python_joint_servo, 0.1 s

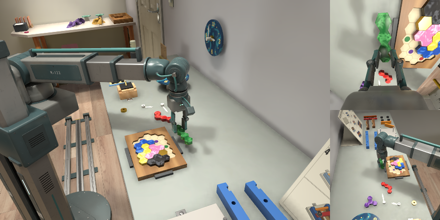R joints 76 93 89 89 0 -93 -131, 206 -617 979, 0 0 -100, -82 58 0, 28. Torso joints 687. Base. Camera -442 -978 1497, 72 47 -51, 52 -85 -5
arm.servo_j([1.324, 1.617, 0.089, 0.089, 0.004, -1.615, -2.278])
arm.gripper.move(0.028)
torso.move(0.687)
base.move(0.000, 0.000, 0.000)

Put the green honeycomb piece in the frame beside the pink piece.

arm.servo_j([1.394, 1.615, 0.070, 0.070, 0.004, -1.613, -2.278])
arm.gripper.move(0.002)
